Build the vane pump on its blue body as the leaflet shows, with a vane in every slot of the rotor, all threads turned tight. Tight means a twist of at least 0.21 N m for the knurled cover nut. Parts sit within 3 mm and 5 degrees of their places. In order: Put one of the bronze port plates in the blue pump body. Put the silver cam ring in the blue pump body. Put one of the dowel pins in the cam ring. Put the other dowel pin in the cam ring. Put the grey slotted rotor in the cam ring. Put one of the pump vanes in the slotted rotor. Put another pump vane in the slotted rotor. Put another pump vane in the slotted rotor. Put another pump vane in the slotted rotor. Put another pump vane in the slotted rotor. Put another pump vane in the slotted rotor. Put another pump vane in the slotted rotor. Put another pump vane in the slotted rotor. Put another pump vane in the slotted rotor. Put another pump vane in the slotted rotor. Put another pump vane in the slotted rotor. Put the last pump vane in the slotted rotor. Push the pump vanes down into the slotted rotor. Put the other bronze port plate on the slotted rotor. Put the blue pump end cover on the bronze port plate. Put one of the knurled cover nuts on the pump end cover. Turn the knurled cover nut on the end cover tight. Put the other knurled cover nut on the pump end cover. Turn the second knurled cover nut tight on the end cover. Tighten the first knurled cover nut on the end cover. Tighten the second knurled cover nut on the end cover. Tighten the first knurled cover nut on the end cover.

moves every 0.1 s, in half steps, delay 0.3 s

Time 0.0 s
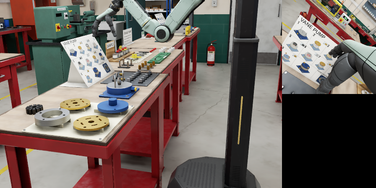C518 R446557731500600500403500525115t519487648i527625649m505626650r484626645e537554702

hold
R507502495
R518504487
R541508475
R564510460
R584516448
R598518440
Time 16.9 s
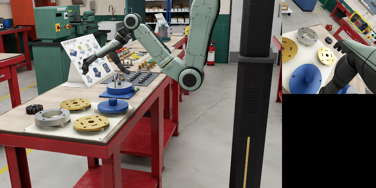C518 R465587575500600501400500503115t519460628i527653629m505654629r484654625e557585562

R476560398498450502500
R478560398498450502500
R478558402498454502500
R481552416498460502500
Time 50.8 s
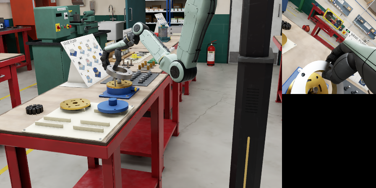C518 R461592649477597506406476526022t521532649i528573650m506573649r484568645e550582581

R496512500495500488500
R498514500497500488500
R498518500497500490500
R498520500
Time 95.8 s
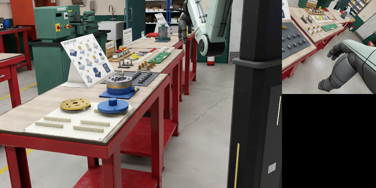C518 R568562684500600499502501600088t519502649i531610650m508610650r487549579e584555587

B486501431
B486501432
B487501433
B488501435
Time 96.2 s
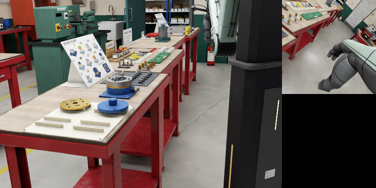C518 R602562683500600499523501597088t519502649i531610650m508610650r487549579e597555584

B488501437
B488501439
B489501441
B490501444
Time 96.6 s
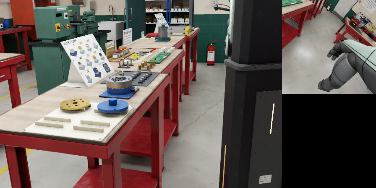C518 R634562674500600499543501590088t519502649i531610650m508610650r487549579e609555579

B490501447
B490501450
B491501454
B492501458
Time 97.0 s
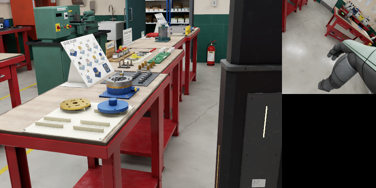C518 R660562661500600499559501581088t519502649i531610650m508610650r487549579e618555572

B493501462
R498500501 B494501466
B494501470
B495501475
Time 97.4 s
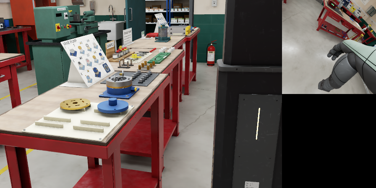C518 R679562647500600499570501571088t519502649i531610650m508610650r487549579e624555565

B496501480
B497501484
R500500502 B498501489
B499501494
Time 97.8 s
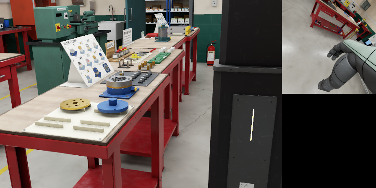C518 R690562638500600499576501565088t519502649i531610650m508610650r487549579e628555561

B502501497
B510501499
B521501499
B533500496
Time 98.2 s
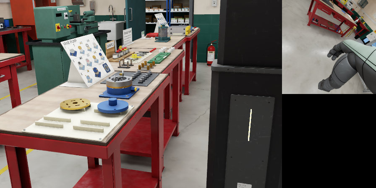C518 R693562634500600499579501562088t519502649i531610650m508610650r487549579e629555559

B543500492
B550500494
R501502504 B553500494
B553499494
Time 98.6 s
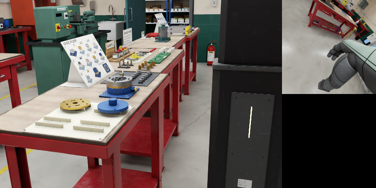C518 R694561642500600499578500563088t519502649i531610650m508610650r487549579e631555567

R498498498500498500500 B551499495
B545499497
B537499497
B526499498
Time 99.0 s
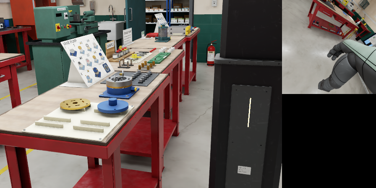C518 R702562665500600499578501562088t519502649i531610650m508610650r487549579e638555589

B514499499
B504499501
B500499506
B501499514
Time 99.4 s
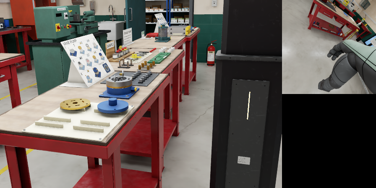C518 R708562681499600498578501562088t519502649i531610650m508610650r487549579e643555605

B503499520
B505499525
R499502506 B506499530
B507499535
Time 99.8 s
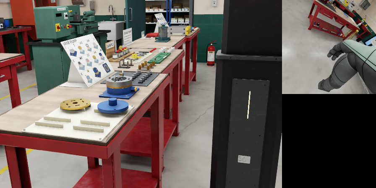C518 R706561681500600499577501563088t519502649i531610650m508610650r487549579e643555607

B508499539
B509499544
R498500501 B510500549
B511500554
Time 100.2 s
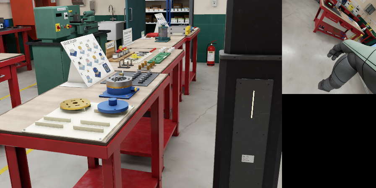C518 R697562692500600499571501570088t519502649i531610650m508610650r487549579e640555611

B511500556
B512500559
B513500563
B513500565
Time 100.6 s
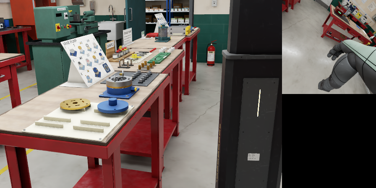C518 R678561706500600499560501580088t519502649i531610650m508610650r487549579e634555618

B513500567
B514500569
R498500499 B514500571
B514500572
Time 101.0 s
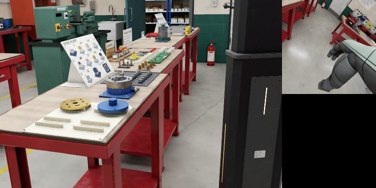C518 R651561720500600499545501589088t519502649i531610650m508610650r487549579e624555625

B514500571
B515500571
B514500570
B514500569
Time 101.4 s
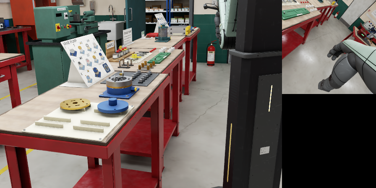C518 R624562729500600499528501596088t519502649i531610650m508610650r487549579e613555631

B513500567
B513500565
B512500561
B511500557
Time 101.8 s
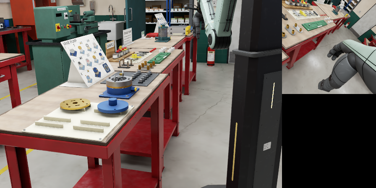C518 R591562732501600499507501600088t519502649i531610650m508610650r487549579e601555634

B511500553
B510500548
B509500544
B508500538
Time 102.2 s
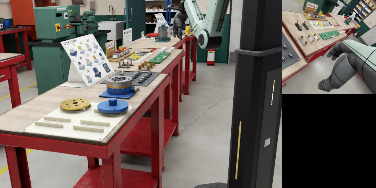C518 R558562729501600499487501599088t519502649i531610650m508610650r487549579e589555635

R503500501 B507500532
B505500527
B504500521
B503500513
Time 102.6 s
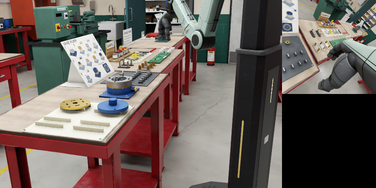C518 R538562723501600499474501597088t519502649i531610650m508610650r487549579e581555635

R502498500 B502500507
hold
hold
hold
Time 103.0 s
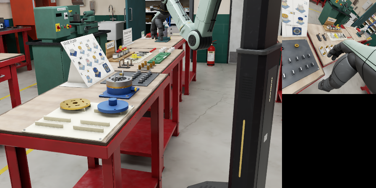C518 R528562720501600499467501595088t519502649i531610650m508610650r487549579e577555634

R496510493500504500500t500502500i500499500m500498500 B500500500
R489522486500508500500t500505500i500496500m500494500
R480540476502514500500t500508500i500492500m500491500
R473556463502520502500t500510500i500490500m501489500
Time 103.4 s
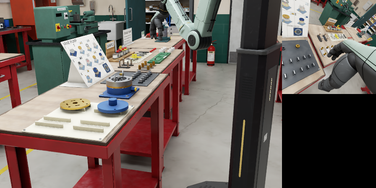C518 R528561719501600499467501594088t519502649i531610650m508610650r487549579e577555634

R465570454502526502500t500511500i500490500m501489500
R460578449504530501500t500510500i500490500m500489500
R460582447504530501500t500509500i500489500m500489500
R460582449502530502500t500509500i500489500m500489500
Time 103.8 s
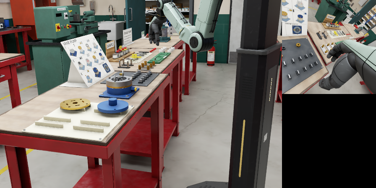C518 R524570714500600500477500597072t519510649i531602650m508601650r487549579e579557627

R462580451502530500500t500509500i500489500m500489500
R462578451502528500500t500510500i500494500m500495500
R463576453502526502500t500509500i500494500m500496500
R466572456502526502500t501505499i500495499m500496499
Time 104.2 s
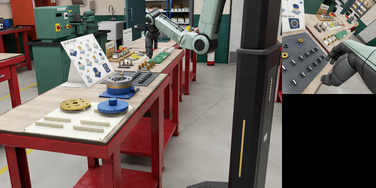C518 R515588703500600502500498600046t519522649i531588650m508586650r487549579e581559618

R471562463502522502500t500500499i500498500m500498500
R477550472500516500500t500500499i500499500
R488534484500510500500t500509498i499495499m500496499r500500498
R494520493t500499501i500499500m500501500r500500501
